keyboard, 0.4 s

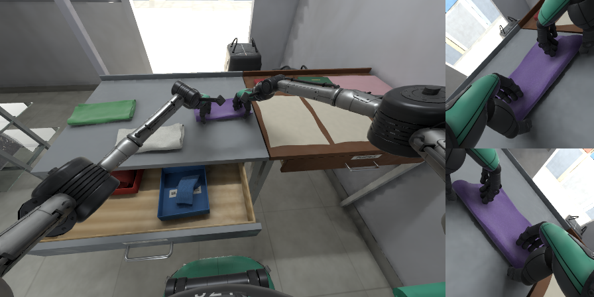R 86 442 576, -6 99 9, -55 -11 83, 45, tips 15 17 125, 21 77 125, 4 77 125, -12 78 122, -27 80 109. L -67 440 540, 3 99 12, -18 12 -98, 46, tips 15 -16 124, 21 -77 126, 4 -77 125, -12 -78 122, -27 -80 109. Base. Head -5 42. Camera 1266, 1 77 63, 100 -1 0

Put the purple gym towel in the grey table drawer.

R> f5 L> f5 w1
